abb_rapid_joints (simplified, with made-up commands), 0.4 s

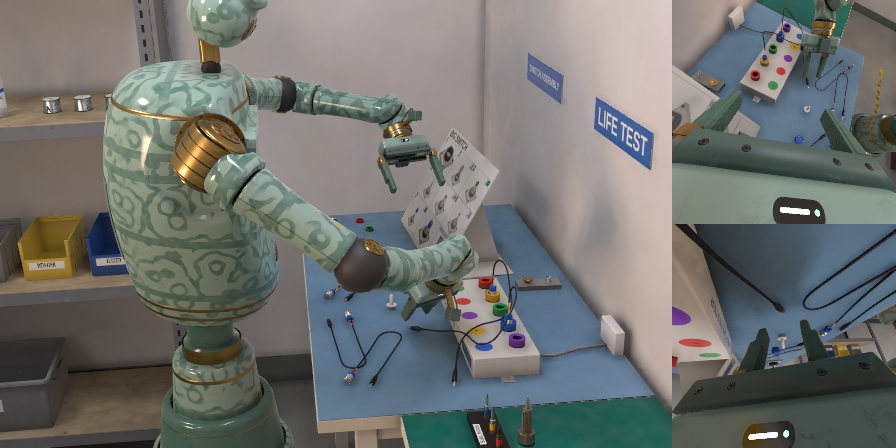R joints 57 21 -77 70 117 -78 121, 436 -19 52, -28 54 -79, -88 -47 -1, 44. L joints 63 68 -68 101 136 -61 -44, 480 238 249, 20 -75 -63, -97 -26 0, 110. Torso joints 379. Base. Camera 182 -1699 898, 5 93 -35, 100 -7 -4
T_ROB_R: MoveAbsJ [57.2,20.6,-77.0,70.2,117.3,-78.4,121.0], v10, fine, tool0;
T_ROB_R: g_MoveTo 43.9;
T_ROB_L: MoveAbsJ [63.2,67.7,-67.6,101.4,135.9,-60.7,-43.8], v10, fine, tool0;
T_ROB_L: g_MoveTo 110.0;
Set_torso [379.0];
Set_base [0.0,0.0,0.0];

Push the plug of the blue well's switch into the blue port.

T_ROB_R: MoveAbsJ [57.5,19.2,-77.0,67.5,118.6,-80.5,118.4], v30, fine, tool0;
T_ROB_R: g_MoveTo 25.9;
T_ROB_L: MoveAbsJ [63.2,67.7,-67.6,101.3,136.0,-60.7,-43.8], v10, fine, tool0;
